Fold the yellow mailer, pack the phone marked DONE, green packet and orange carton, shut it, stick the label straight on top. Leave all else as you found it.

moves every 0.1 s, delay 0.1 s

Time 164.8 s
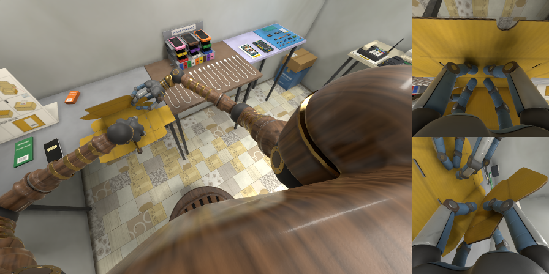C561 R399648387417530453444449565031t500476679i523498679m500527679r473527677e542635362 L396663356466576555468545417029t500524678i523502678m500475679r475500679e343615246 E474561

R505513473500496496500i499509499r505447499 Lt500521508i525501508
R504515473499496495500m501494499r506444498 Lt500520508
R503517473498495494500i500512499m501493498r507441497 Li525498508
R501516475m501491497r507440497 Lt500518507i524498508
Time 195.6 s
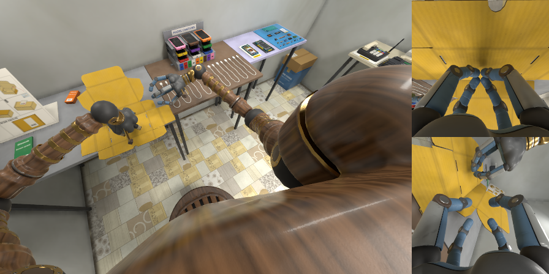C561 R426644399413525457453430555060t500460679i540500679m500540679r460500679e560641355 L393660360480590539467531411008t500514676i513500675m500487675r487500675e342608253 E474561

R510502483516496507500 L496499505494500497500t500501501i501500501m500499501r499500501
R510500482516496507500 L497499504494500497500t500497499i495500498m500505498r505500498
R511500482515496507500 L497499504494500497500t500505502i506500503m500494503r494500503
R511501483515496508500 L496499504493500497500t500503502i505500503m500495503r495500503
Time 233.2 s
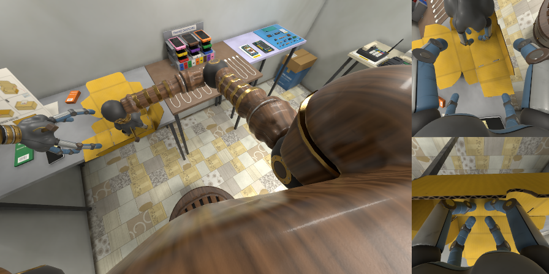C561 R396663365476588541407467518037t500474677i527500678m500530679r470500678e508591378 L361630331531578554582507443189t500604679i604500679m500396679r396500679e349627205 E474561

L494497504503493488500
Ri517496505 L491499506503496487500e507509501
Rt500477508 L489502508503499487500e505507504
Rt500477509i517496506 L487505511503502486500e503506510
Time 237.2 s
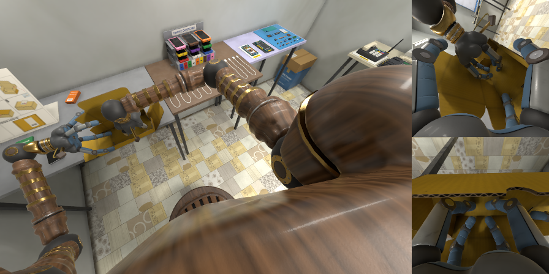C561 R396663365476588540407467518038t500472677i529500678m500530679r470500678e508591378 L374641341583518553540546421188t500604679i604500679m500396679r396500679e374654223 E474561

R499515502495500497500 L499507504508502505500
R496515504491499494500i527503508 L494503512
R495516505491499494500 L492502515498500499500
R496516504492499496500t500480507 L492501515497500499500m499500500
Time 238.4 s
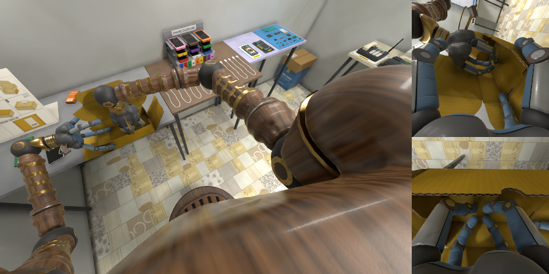C561 R394665366488597521404483521021t500479673i519501674m500520674r479500674e503591376 L368646348583518552539548422191t500606678i604500679m500396679r405494681e370650228 E474561

Ri501500501m500501501 L503509501500500499500t500494502m500501500r488506497
Rt500495504i502500501r499500501 Lt500494502r484507496
Rt500494504i503500502m500502501r498500501 Lr480509495
Rt500493505i505500503m500503502r497500502 Lt500494502r478510494
R500505500t500492505i506500503m500504502r496500502 Lr475512493
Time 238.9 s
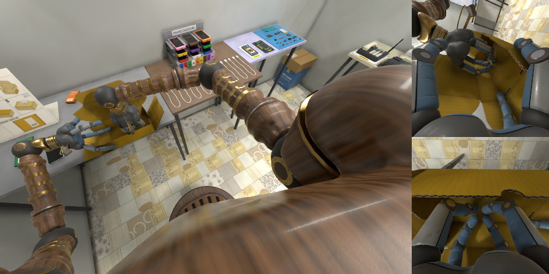C561 R394665366487597522404482521021t500480672i518500674m500521675r478500675e504591376 L368647348583519553539548421189t500605678i604500679m500397679r408491681e370651228 E474561

R502494499498501500500i507500503m500504502e499495501 Lr473513492
R504483497495501498500i507500503m500503501r497500501e498490502 L502505503499500498500r471514491
R507478495491500495500t500494503i508500503m500506502r495500502e496490501 L502505503498500498500t500493502r469515490
R508480493488500494500e495493500 L502505502498500498500r466515489
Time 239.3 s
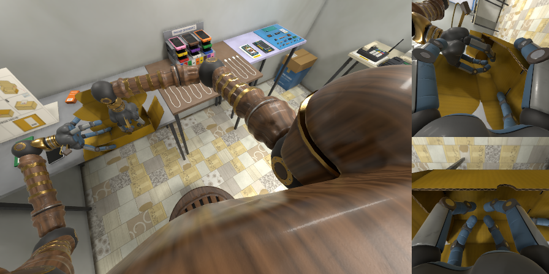C561 R395660365490598517404486522032t500473677i525500677m500525677r475500677e504589376 L368647348583519553539548421190t500606678i604500679m500397679r408492681e370651228 E474561

R507485494490501495500i504500502r496500502 L502505502r464516487
R505493497 L502506502498501498500t500492502r462517486
R502498499499500499500 Lt500491503r461517485
R501500500 L502507502497500498500m501500500r459518483
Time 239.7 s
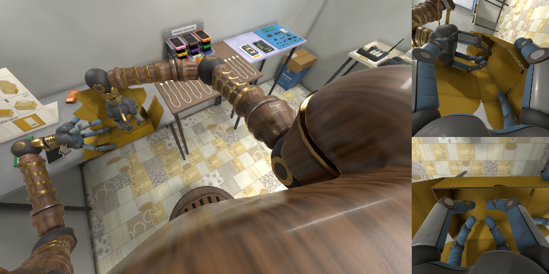C561 R397655363496600506403495524039t500470679i530500679m500529678r471500679e503587377 L368646348583518552539548421190t500606678i604500679m500397679r407494682e370650228 E474561

Lt500490503r458518482
Lr456519480
L501500500500500500500t500490502m500499500r455519479
Lt500489502r453520477
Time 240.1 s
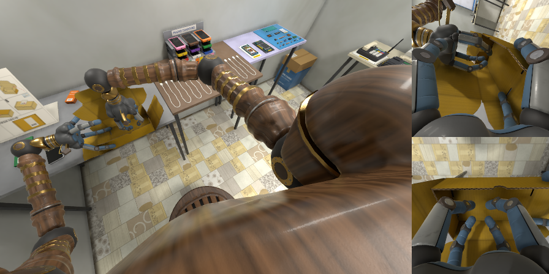C561 R397655363496600506403495524039t500470679i530500679m500529678r470500679e503587377 L368646348583518553539549422189t500605679i604500679m500397679r405495681e370650228 E474561

Lr456519477
Lr458517477
Lt500492502r458517477
R502496499 L499508501495499499500t500493502m500501501
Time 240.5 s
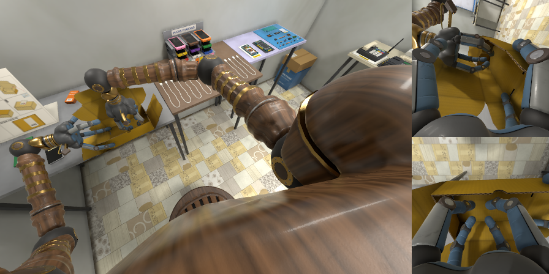C561 R397655363496600506403495524039t500470679i530500679m500529678r470500679e503587377 L368644348583517552538551423188t500603679i604500679m500395679r398500680e370650228 E474561

R506486499498501499500 L499510501493499498500r458516477
R510477498496501499500 L499511500491499496500t500493502r458516476
R511474497496501499500 L499513500490499496500r457517476
R512476498496502499500t500503500i496500500m500497500r504500500 L500514500490499496500t500494502m500501500r456519475
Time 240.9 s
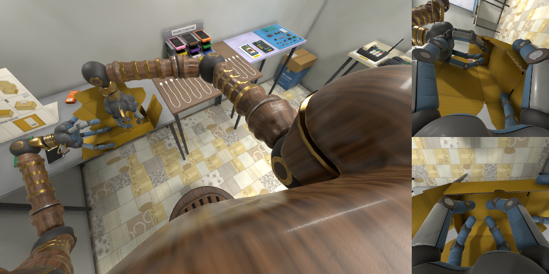C561 R400648362497600502403497525039t500470679i530500679m500529678r470500679e504585378 L368645348584517552539548422187t500602679i604500679m500396679r400497680e369650229 E474561

R516480499496507503500t500509500i490500500m500491500r509500500e520497508 L500513500490499496500t500495501r454521474
R521485498497511507500t500511500i488500500m500489500r512500500e534503511 Lr452522473
R524489499497514509500t500509500i491500499 Lt500495501
R524490499497515509500t500508496i486500493m500487494r514500493 Lt500495501m500500499r450523472
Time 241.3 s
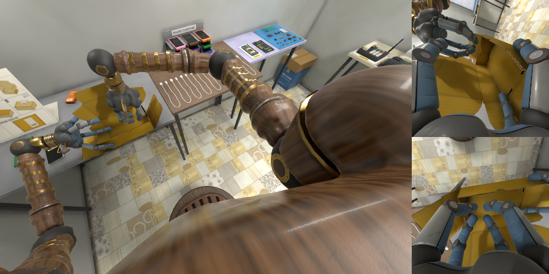C561 R408640361490600499408492537023t500479679i521500679m500521679r479500679e513584381 L368645349584517552540546421187t500603679i604500679m500397679r403495680e369650229 E474561

R523490499497515509500t500502500i497500500m500498500r503500500
R524492498496514510500t500504498i494500497m500494497r506500497 Lt500496501r450524472
R524494499497514511500t500512494i484500491m500484491r516500491 Lm500499500
R526497499498514511500t500500502i501500502m500500502r499500502e544521497 Lr450525471
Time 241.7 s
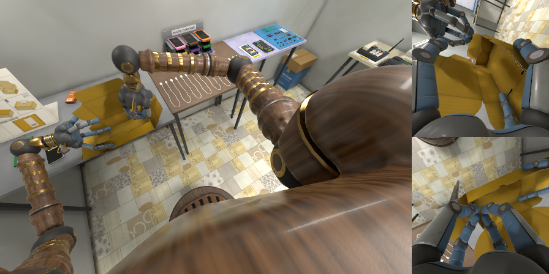C561 R418636360474597498421480558010t500485677i514500677m500514677r487500677e532591384 L367645349583517552540547421187t500604679i604500679m500397679r403495680e369650229 E474561

R527500499498512511500t500501500i498500499m500498499r502500499e547523494 Lt500496501r450526471
R528504499499510512500t500495503i506500504m500506504r494500504e551529489
R530508499501510514500t500499501i503500502m500502502r497500502e555536481 Lr450527471
R531511500502509515500e559541473 Lt500496501
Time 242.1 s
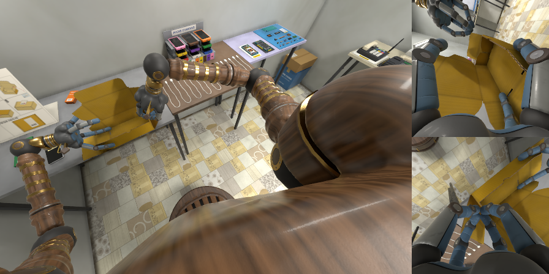C561 R429636360457590503438468571010t500485678i513500677m500514678r487500677e553602381 L367645349583517552540547421189t500604679i604500679m500396679r403495680e369650229 E474561

R530514500502508515500e558543466 Lr450528471
R529515500502507514500 Lr450529471
R526514500502505513500e552537457
R523514500502504513500e550526457 Lt500496502
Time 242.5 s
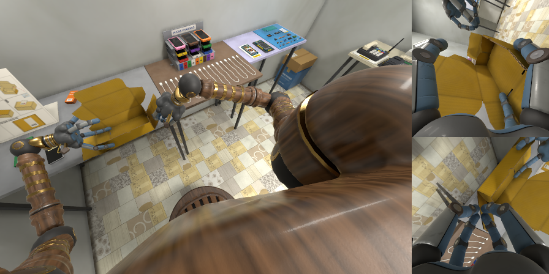C561 R442642361438578512456453577011t500485679i516500679m500515679r485500679e579621367 L367645349583518552540547421189t500604679i604500679m500396679r403495680e368650229 E474561

R520517501502503513500e547523454
R517521503502500513500
R513524504502497513500
R509528506502494514500 Lt500495501
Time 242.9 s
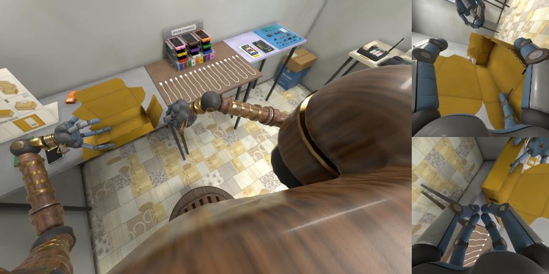C561 R449649363424563515469443576011t500485679i516500679m500515679r485500679e600633346 L367645349584518552539547421190t500606679i604500679m500396679r403495680e368650229 E474561

R505530510502492514500
R497525518501490511500
R489518525500488508500
R482508528500488504500 Lm500501501
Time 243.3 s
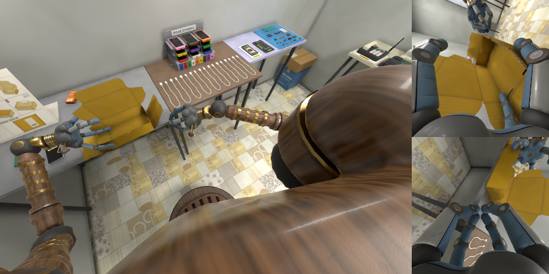C561 R449660368412547505470436571011t500485679i516500679m500515679r485500679e612631337 L367645349584518552539547421190t500605679i604500679m500396679r402495680e368650229 E474561

R478501528501489500500e476465549
R473495520501488498500t500495500i505500500m500505500r495500500e467486536 Lr450529471
R467490508501486497500t500493500i507500500m500507500r493500500e461491533 L501512498
R463486499502484496500t500495500i505500500m500505500r495500500
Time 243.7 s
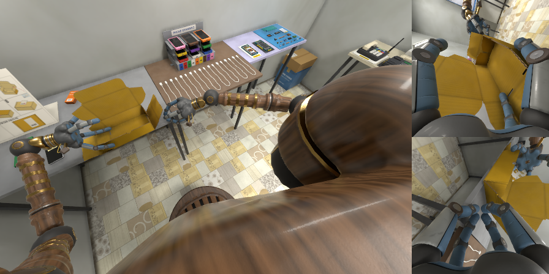C561 R439660377412546489458435564015t500482679i517500679m500517679r483500679e603616357 L367645349583518552540547421190t500606679i604500679m500396679r402495680e368650229 E474561

R463485493502484496500t500493500i508500500m500508500r492500500
R467486492501484498500t500496500i505500500m500504500r496500500 Lt500494502m500500499
R473486495500484501500t500492500i511501500m500509500r491500500
R479487496500486504500t500497500i507501501m500504500r496500500
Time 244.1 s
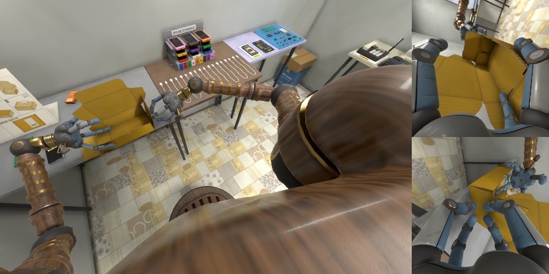C561 R425654374419550468441436549030t500475679i523499678m500524679r476500679e584613370 L367645349583518552539547421189t500606679i604500679m500397679r402495680e368650229 E474561

R482489494500490505500t500493500i512501501m500508500r492500500e476509503
R484492492501494502500t500497500i510502502m500504500r496500500e481498507
R486495492504497496500t500492500i518504503m501513502r491500500e484482514 Lt500493501
R486497493506500490500t500488500i526506504m502523503r488500500e484466521 Lr451529470
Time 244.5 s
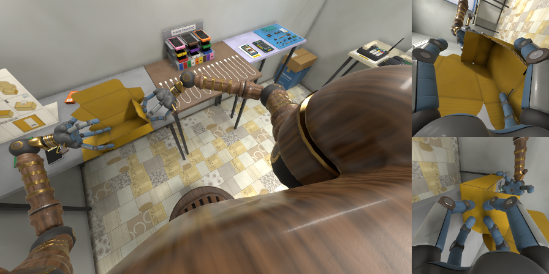C561 R418650372423548458437434540036t500469679i526495675m499525676r469500679e573615372 L367645348584518552539546421190t500606679i604500679m500397679r402496680e368649228 E474561

R488500494508501486500t500487500i529506503m501527503r487500500e481453525
R490502495509501484500i526505502m501523501e477446525 Lt500493502
R492503496510502484500i519502502m500508500
R493504497510502484500t500499500i511501502m500497500 L501512499493499496500t500492503
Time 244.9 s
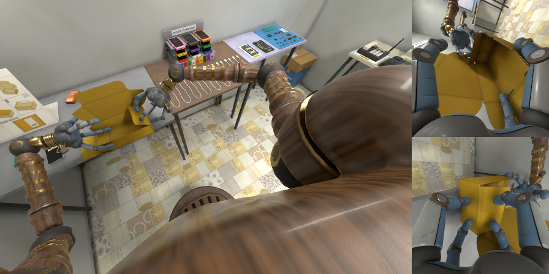C561 R415650370435567464424443532077t500456679i553503678m500552679r456500679e565596382 L367645348584518551539546420190t500606678i604500679m500397679r402495680e368649229 E474561

R494504498509502485500i504499502m500492500 L502513498494499497500
R495504499509502486500i499498502 L502513498495498497500
R495504499509502486500i494498501m499495500e466462507 L502513498495498498500t500492502
R495504499508501486500i491498501e462465504 L502514498495498498500
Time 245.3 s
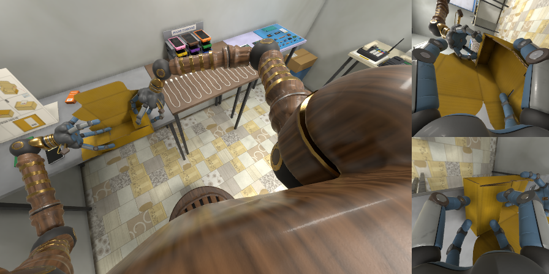C561 R413652370450583476414456528072t500455679i560502680m501547679r455500679e553578387 L368645348584518552538548421188t500604679i604500679m500397679r401495680e369650229 E474561

R495504499508501486500i489498500m499497500e462469502 L501514498496498498500
R496506499509501486500i488498499e462472499 L502515498496498498500t500494502m500499501e504505497
R495506499509501486500i487498499e461476497 L502515499496498499500e504503497
R496504501507501489500i488498498m500501500e467480496 L501514499t500496502
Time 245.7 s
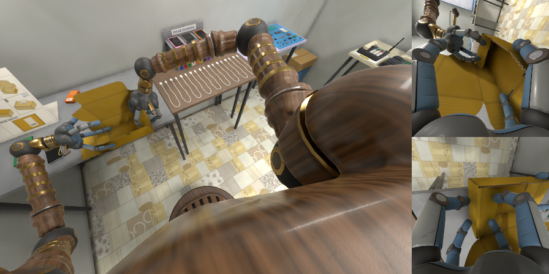C561 R412653370468594487407471524069t500455679i552501680m500544679r455500679e537564388 L368646347583518552537552423188t500603679i604500679m500395679r400496679e369651228 E474561

Ri489498498e484493498 Lt500496501m500501500r452529471e503503500
R500501501
Ri493499498 Lt500497500
L501513500m500501500
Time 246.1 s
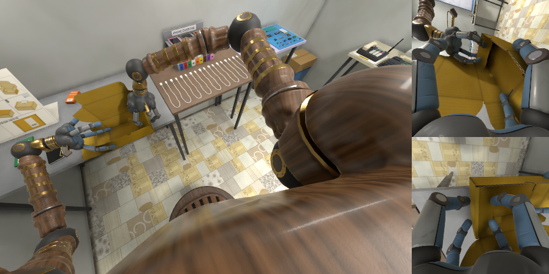C561 R411655370474596492406477524070t500455679i544500679m500545679r455500679e529559387 L368646347583518553537553424188t500603680i604500679m500396679r401496679e370651227 E474561

Ri495498498
Lt500498501m501501500
R499502499502501496500
R497505497504502490500
R495510495505502486500i497498499 Lt500498500
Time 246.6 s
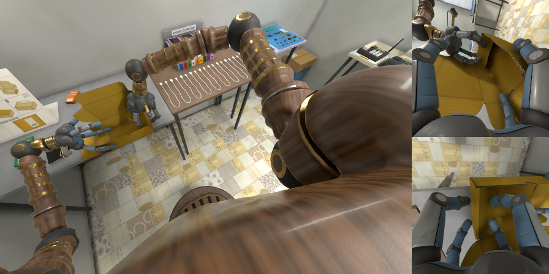C561 R411655370476597493405479524070t500455679i542500678m500545679r455500679e527559387 L368646347583518553537553424187t500604679i604500679m500397679r401496679e370651227 E474561

R494517494506501485500i499499500
R497518496506501488500t500505500i502500501m500495500r505500500
R501512499504500493500i503500501e478498493
R503506501502500497500t500499500m500490500r499501500 Lt500498501m500499500r451529471
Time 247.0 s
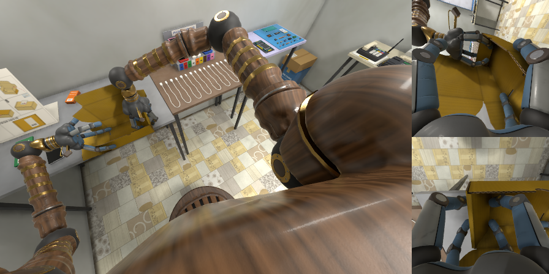C561 R410661369496600501403496526069t500455679i541500678m500544679r455499679e511557383 L369646347583518553538553424187t500604679i604500679m500397679r401496679e371652227 E474561

R504503502t500505498i492500498m500493497r507501497
R505502502t500506498i490500498m500492497r507500498
R505501502i491500498r508500498 Lt500498501
R504500503
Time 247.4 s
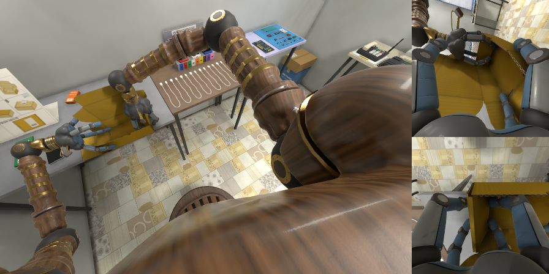C561 R412663369498600503403498526057t500461678i539501678m500537678r462500677e510556382 L368646347583518553538553424189t500604679i604500679m500396679r401496679e371652227 E474561

R505500503t500502500i494499498m499495499r503500500 Lt500499500
R505500503i493499498r502500500
Lm499501500
R502500502t500502499i493499498m499493498r503500499
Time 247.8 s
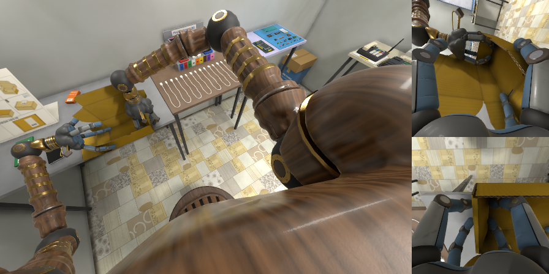C561 R413663370498600503403498526052t500465677i536501678m501536678r466500677e511557383 L369646347583517553538553424189t500605679i604500679m500396679r402497679e371652227 E474561

R502501501t500503499i493499498m499493498r504500499
Rt500504499i493499498m499493498r505500499
Rt500504499i493499497m500493497r505500498
Rt500505499i492499497m500492497r506500498
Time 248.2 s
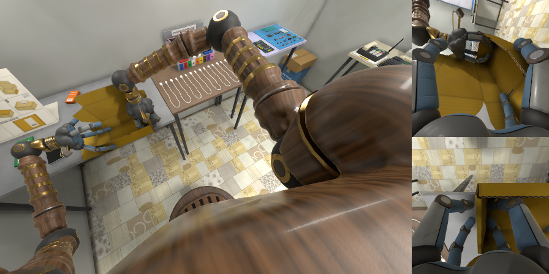C561 R414663370498600503403498526043t500468676i530501676m500531677r470500676e512557383 L368646347583518553538553424189t500605679i604500679m499397679r401497679e371652227 E474561

Rt500505499i492499497m500492497r506500498
Rt500505499i492500497m499492497r506500498 Lm501500500
Rt500505499i492500497m499492497r506500498
Rt500505499i491500497m500492497r506500498
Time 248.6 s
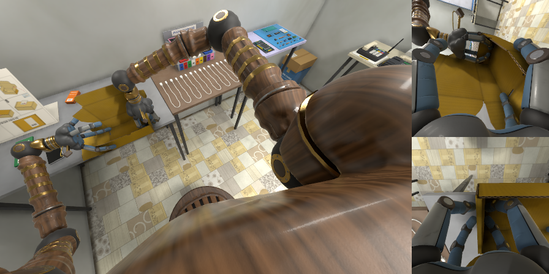C561 R414663370498600503403498526031t500474675i524500674m500524674r476500673e512557383 L368646347583518553538553424189t500605679i604500679m500397679r401497679e371652227 E474561

Rt500505499i491499497m500491497r507500498
Rt500505498i491499496m500491496r507500497 Lm500499500
Rt500505498i490499496m499490496r509500497
Rt500506498i490499496m499490496r510500496 Lt500498501
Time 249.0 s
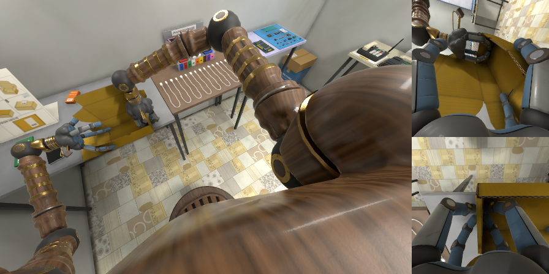C561 R414663370498600503403498526020t500479674i519501673m501518673r481500673e512557383 L368646347583518553538553424189t500605679i604500679m500396679r401497679e371652227 E474561

Rt500506498i491500496m499491496r510501495
Rt500507497i489499495m499490495r512501494
Rt500507497i488499494m499489494r513501494 Lm500501500
Rt500508496i488498493m499488493r514501493
Ri487498492m499487492r514502491
Rt500509495i486498492m498486492r515502491
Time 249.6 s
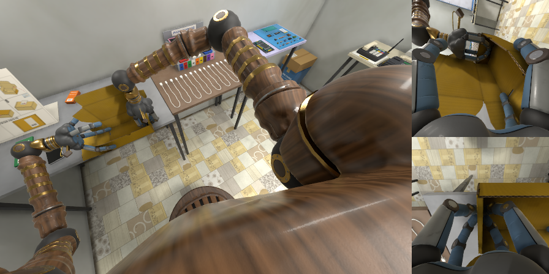C561 R414663370498600503403498526013t500482674i515501673m501515673r484498673e512557383 L368646347583518553537553424189t500605679i604500679m500396679r401497679e371652227 E474561

Rt500509494i485498491m498485491r516503490
R500500501t500510494i484498490r516503490
Rm498484490r517503489
Rt500511493i482497488m497483489r518503488
Rm497482488r519503487
Rt500512492i480497487r520503486 Lt500498500
R500502500t500512493i481497488r519504487
R500505500t500509495i485497491m497486492r515504490
R500508500t500505497i490496494m497491495r511504494
R500512500t500503498i493496496m496494497r508505496
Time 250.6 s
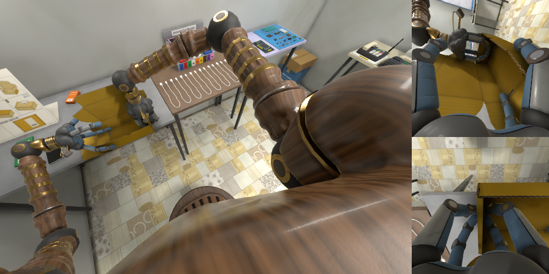C561 R414664371498600503403497526012t500483673i514501672m502514672r485498672e511557383 L368646347583518553538554424189t500605679i604500679m500396679r401497679e371652227 E474561

R500514500t500502499i494499497m498495497r505502497
Ri496499498m498496498r504502498
Rt500501500i497498499m498498499r502503499
Rr501504500
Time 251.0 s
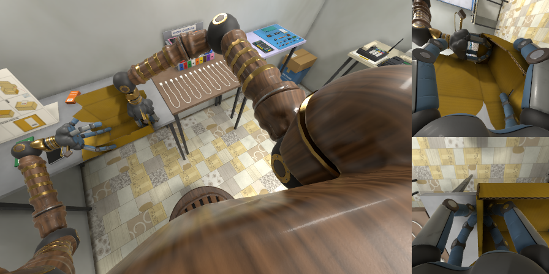C561 R414666371498600503403497526012t500482673i514502672m503514672r486496671e511559383 L368646348583518553537554424189t500604679i604500679m500396679r401497679e371652228 E474561

Rt500500501i498498499m497499500r500504501
Ri499498500 L500510499t500502501i504500500m500496501r448528470
Rr500504501 L498505499492501496500t500506500i506500499m500492500r447528468
Rm498499500 L496499498491501496500t500504501i505500500m500492500r448527469
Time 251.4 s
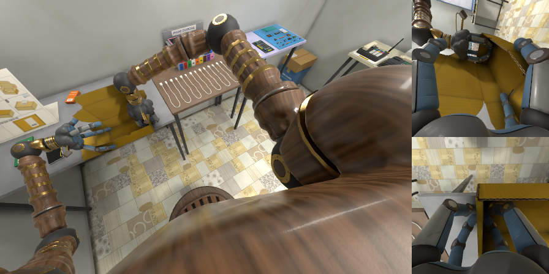C561 R414666371498600503403498526014t500481674i515502672m502515672r485497672e511559383 L368646347583517553537554424193t500606679i606500679m500394679r399498681e371652227 E474561

Rt500501499i499497500 L495495497490500496500t500501501r450525467
L492488494490500496500t500498501m500501500
L485479490490500497500r457519468
L480470486491499498500t500499500e479482494
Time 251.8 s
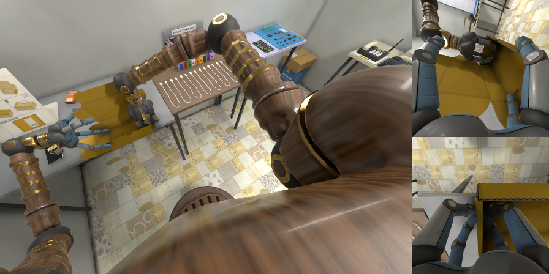C561 R414666370498600503403498526014t500481674i515502672m502515672r484497673e511559382 L366639346585516550537549421195t500608680i610500679m500389679r382515675e368649228 E474561

L479463482t500501500r473506478e479481490
Rt500501500 L488462477t500502499r490499491e486487489
Ri500498501 L506469472499500500500r525488520e500500484
L522481475501500499500r535483525e513512484
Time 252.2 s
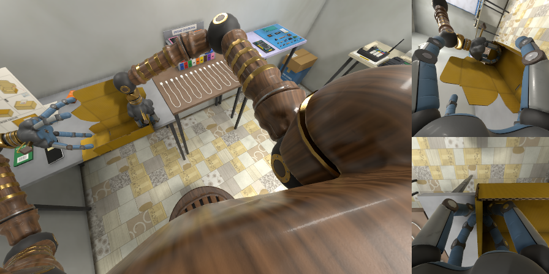C561 R415666370499600503403498526014t500481674i514502672m502515672r484497673e513558382 L360624337585519550539543419195t500609679i610500679m500390679r353522653e361642224 E474561

L533491490503500495500r533483522e522520493
L540497506503499492500r520490511e527523503
L545501518503499490500r509493504e530524509
L546502525503499489500e532523512
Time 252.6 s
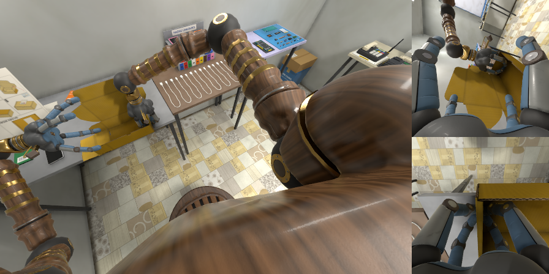C561 R414666370498600503403498526014t500481674i514502672m502515673r484497673e513559383 L375620335585510552544543421195t500610679i610500679m500390679r388504678e370650220 E474561

L546503526503498488500e533522513
L545502525503498489500
L544502524503498489500
Ri501497501r502503499 L542502523503498491500
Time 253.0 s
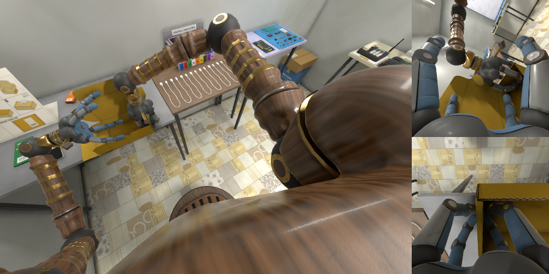C561 R414666370498600503403498526014t500481674i514502672m502515673r484497673e512558382 L394620347584493554552538424195t500610679i610500679m500390679r390500678e384660225 E474561

L538503521502498493500
L533504518501499496500e517507507
L529504515501499498500e510504505
L523506512
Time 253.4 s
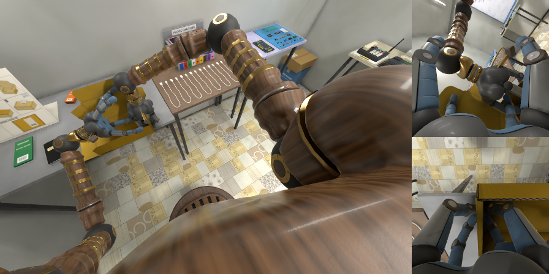C561 R414666370498600503403498526014t500481674i515502672m502515673r484497673e512559382 L409621357582484555557535426195t500610679i610500679m500390679r390500678e396666229 E474561

L514509507
L507512502
L503512499
L502512499r496501499
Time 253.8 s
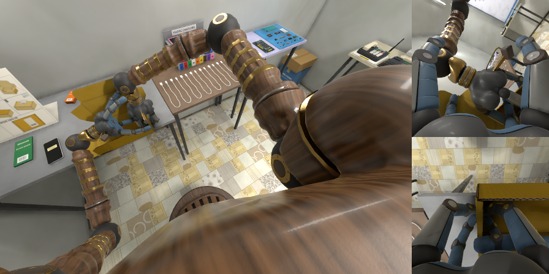C561 R414666370498600503403498526014t500481674i515502672m502515673r484497673e512558382 L415625359581483556558536427195t500610679i610500679m500390679r396498680e400668230 E474561

L502513500r491503498
L501514500r485505496
L501515500r479506494
L502513500r471507491
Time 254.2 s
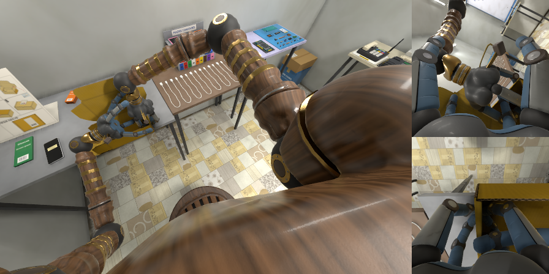C561 R414666371498600503403498526014t500481674i514502672m502515673r484497673e512559383 L414630359581483556558537427195t500610679i610500679m500390679r411493685e403669230 E474561

L503510500r464508488
Lr457510485
Lr452512482
Lr448513479
Lr444514476
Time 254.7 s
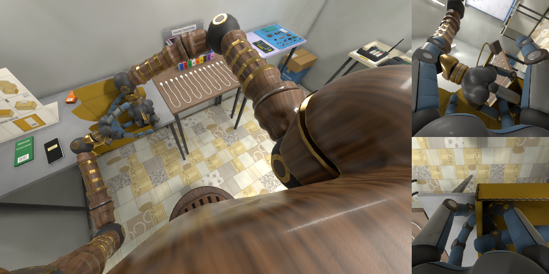C561 R414666371498600503403498526014t500481674i514502672m502515673r484497673e512559383 L414631359581483556558538428195t500610679i610500679m500390679r415491686e404669231 E474561

Lr440514472
Lr437515469
L502511503r435515466
Ri502496502 L502513503r435516466
L502514503r435516465
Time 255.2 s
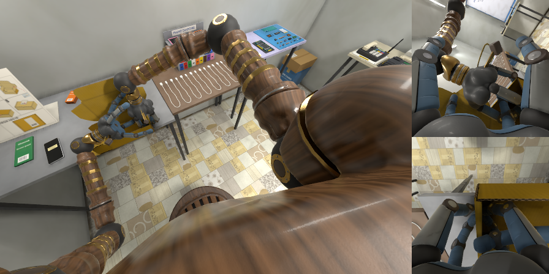C561 R414666371498600503403498526014t500481674i514502672m502515673r484497673e512559383 L414630359581482555557539428195t500610679i610500679m500390679r413492685e403669231 E474561

L503515503r435517465
L503515503r434518465
Lr433519465
Lr432520465
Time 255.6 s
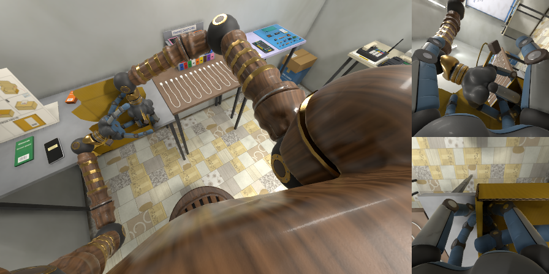C561 R414666371498600503403498526014t500481674i514502672m502515673r484497673e511559383 L414631359581482556558540429195t500610679i610500679m500390679r415492686e404669231 E474561

Lr432521464
hold
Lr432522464
Lr432522463
L504515503r433523463
L504516503r433523462
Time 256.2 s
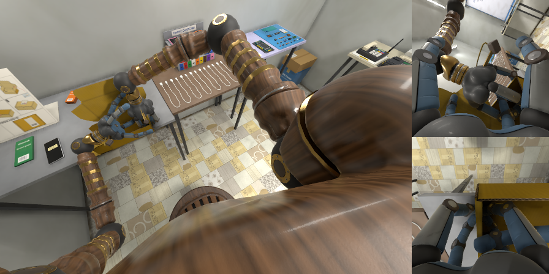C561 R414666371498600503403498526014t500481674i514502672m502515673r484497673e511559383 L414631359581482556558541429195t500610679i610500679m500390679r415494687e404669231 E474561

L504517503r433524461
L504517502r433525461
Lr433526462
Lr435527463
